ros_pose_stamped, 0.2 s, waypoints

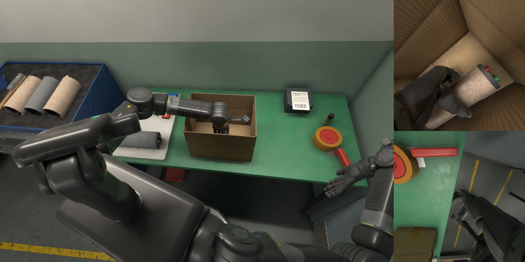R 432 -408 152, 4 90 -43, -22 -41 -88, 27, tips 56 104 75, 26 141 100, 4 150 106, -18 145 98, -40 123 85. L 437 -17 44, -50 -16 -85, -81 -27 53, 88, tips 15 5 125, 21 -97 126, 4 -98 125, -12 -99 121, -28 -99 105. Base. Camera -4 -224 945, 42 33 -84, 46 -88 -12
right_pose: {position: {x: 0.4324, y: -0.4084, z: 0.1524}, orientation: {x: -0.840, y: 0.103, z: 0.043, w: 0.531}}
right_gripper: {position: 0.0269}
right_thumb: {thumb_x: 0.0559, thumb_y: 0.1037, thumb_z: 0.0746}
right_index: {index_x: 0.0263, index_y: 0.1413, index_z: 0.0998}
right_middle: {middle_x: 0.0043, middle_y: 0.1500, middle_z: 0.1064}
right_ring: {ring_x: -0.0176, ring_y: 0.1450, ring_z: 0.0977}
right_little: {little_x: -0.0395, little_y: 0.1230, little_z: 0.0851}
left_pose: {position: {x: 0.4368, y: -0.0175, z: 0.0443}, orientation: {x: 0.779, y: -0.564, z: -0.161, w: 0.221}}
left_gripper: {position: 0.0877}
left_thumb: {thumb_x: 0.0150, thumb_y: 0.0052, thumb_z: 0.1246}
left_index: {index_x: 0.0210, index_y: -0.0972, index_z: 0.1260}
left_middle: {middle_x: 0.0035, middle_y: -0.0978, middle_z: 0.1255}
left_ring: {ring_x: -0.0125, ring_y: -0.0985, ring_z: 0.1214}
left_little: {little_x: -0.0275, little_y: -0.0985, little_z: 0.1052}
base: {forward: 0.0000, left: 0.0000, turn_left: 0.000}

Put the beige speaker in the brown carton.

right_pose: {position: {x: 0.4325, y: -0.4085, z: 0.1524}, orientation: {x: -0.840, y: 0.103, z: 0.043, w: 0.531}}
right_gripper: {position: 0.0272}
right_index: {index_x: 0.0265, index_y: 0.1439, index_z: 0.0960}
right_middle: {middle_x: 0.0043, middle_y: 0.1532, middle_z: 0.1021}
right_ring: {ring_x: -0.0179, ring_y: 0.1448, ring_z: 0.0978}
right_little: {little_x: -0.0395, little_y: 0.1225, little_z: 0.0852}
left_pose: {position: {x: 0.4370, y: -0.0176, z: 0.0770}, orientation: {x: 0.779, y: -0.564, z: -0.161, w: 0.222}}
left_gripper: {position: 0.0889}
left_thumb: {thumb_x: 0.0149, thumb_y: 0.0060, thumb_z: 0.1244}
left_index: {index_x: 0.0216, index_y: -0.0993, index_z: 0.1256}
left_middle: {middle_x: 0.0036, middle_y: -0.0986, middle_z: 0.1254}
left_ring: {ring_x: -0.0124, ring_y: -0.0984, ring_z: 0.1212}
base: {forward: -0.0001, left: 0.0000, turn_left: 0.000}
